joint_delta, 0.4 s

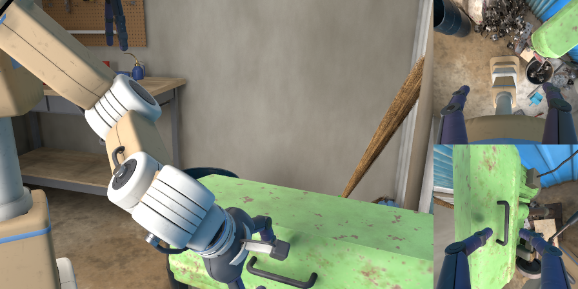R joints 46 0 105 91 -24 -107 73, 374 -510 1007, 66 27 -70, -57 -44 -70, 46, tips 0 -32 146, 0 31 147. L joints 136 -13 -99 89 -69 45 -73, 283 -25 1305, 0 0 -100, 0 -100 0, 126, tips 0 75 146, 0 -74 147. Torso joints 711. Camera 104 -938 1366, 39 86 -32, 91 -42 -2

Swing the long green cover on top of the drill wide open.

R484492487460504547509485t500508500i500492500
